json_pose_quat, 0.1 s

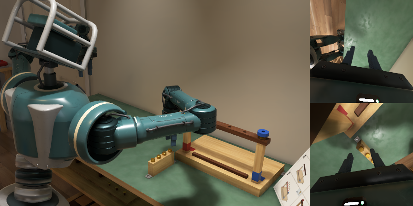R 486 -124 119, 0 0 -100, -50 -86 0, 52. L 400 330 335, -1 1 -100, 100 -2 -1, 39. Base. Camera -477 -886 764, 70 62 -36, 67 -74 2
{"right": {"position": [0.486, -0.124, 0.119], "rotation": [0.002, 0.966, -0.260, 0.000], "gripper": 0.052}, "left": {"position": [0.400, 0.330, 0.335], "rotation": [0.005, -0.715, -0.699, -0.001], "gripper": 0.039}, "base": [0.000, 0.000, 0.000]}

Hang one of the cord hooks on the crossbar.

{"right": {"position": [0.486, -0.125, 0.119], "rotation": [0.001, 0.966, -0.259, 0.001]}, "left": {"position": [0.400, 0.331, 0.335]}}
